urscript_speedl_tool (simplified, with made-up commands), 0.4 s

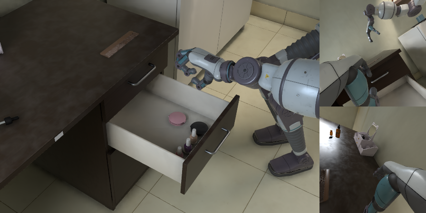R -167 580 1355, 0 100 0, -98 0 -21, 119, tips 21 -14 152, 30 130 154, 6 130 155. L 94 800 1009, -46 83 31, 70 55 -46, 23, tips 24 -28 133, 25 -88 135, 9 -54 93. Camera 1108, 1 68 73, 100 -1 0

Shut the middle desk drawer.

right: speedl(in_tool([-0.001, 0.000, 0.000, 0.00, 0.00, 0.00]), a=5)
right: rq_move(0)
right: set_thumb([0.000, 0.000, 0.000])
right: set_index([0.000, 0.000, 0.000])
right: set_middle([0.000, 0.000, 0.000])
left: speedl(in_tool([0.001, 0.064, 0.004, 0.13, 0.01, 0.00]), a=5)
left: rq_move(205)
left: set_thumb([0.000, 0.000, 0.000])
left: set_index([0.000, 0.000, 0.000])
left: set_middle([0.000, 0.000, 0.000])
